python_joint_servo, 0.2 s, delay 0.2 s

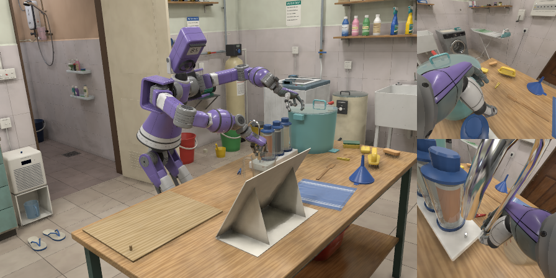R joints 101 38 -98 100 50 -45 70, 547 -36 105, -7 26 -96, 98 22 -1, 12, tips 15 31 124, 24 57 125, 6 57 126, -10 43 56. L joints 127 55 -106 98 54 -59 114, 649 258 290, 41 -38 -83, -68 -73 0, 63, tips 15 -8 124, 24 -86 125, 6 -86 125, -10 -41 66. Torso joints 457. Base. Camera 1233 -1778 742, -47 84 -28, 88 48 -5
right.servo_j([1.757, 0.660, -1.711, 1.738, 0.876, -0.791, 1.229])
right.gripper.move(0.012)
right.move_thumb(0.015, 0.031, 0.124)
right.move_index(0.024, 0.057, 0.125)
right.move_middle(0.006, 0.057, 0.126)
right.move_ring(-0.010, 0.043, 0.056)
left.servo_j([2.221, 0.956, -1.849, 1.703, 0.942, -1.028, 1.998])
left.gripper.move(0.063)
left.move_thumb(0.015, -0.008, 0.124)
left.move_index(0.024, -0.086, 0.125)
left.move_middle(0.006, -0.086, 0.125)
left.move_ring(-0.010, -0.041, 0.066)
torso.move(0.457)
base.move(0.000, 0.000, 0.000)

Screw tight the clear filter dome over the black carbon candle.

right.servo_j([1.753, 0.661, -1.710, 1.737, 0.870, -0.789, 1.232])
right.gripper.move(0.000)
right.move_thumb(0.018, 0.047, 0.119)
right.move_index(0.022, 0.048, 0.122)
right.move_middle(0.006, 0.050, 0.123)
left.servo_j([2.203, 0.935, -1.837, 1.698, 0.890, -1.088, 2.119])
left.move_thumb(0.015, -0.009, 0.124)
